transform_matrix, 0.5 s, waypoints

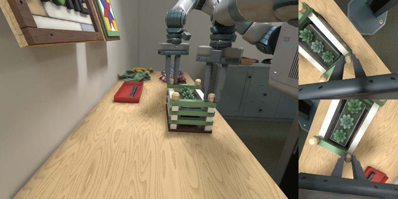R 561 -112 935, 0 0 -100, 95 32 0, 25. L 440 99 936, 0 0 -100, -83 55 0, 27. Base. Camera 644 652 1127, 2 -94 -35, -100 -3 3
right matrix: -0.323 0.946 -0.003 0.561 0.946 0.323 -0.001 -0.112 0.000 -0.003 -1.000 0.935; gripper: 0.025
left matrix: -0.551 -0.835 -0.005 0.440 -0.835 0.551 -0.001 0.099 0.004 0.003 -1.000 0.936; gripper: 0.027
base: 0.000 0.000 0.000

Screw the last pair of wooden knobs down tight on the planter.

right matrix: -0.322 0.947 -0.003 0.561 0.947 0.322 -0.001 -0.112 0.000 -0.003 -1.000 0.936; gripper: 0.000
left matrix: -0.786 -0.618 0.000 0.440 -0.618 0.786 -0.001 0.098 0.000 -0.001 -1.000 0.935; gripper: 0.000
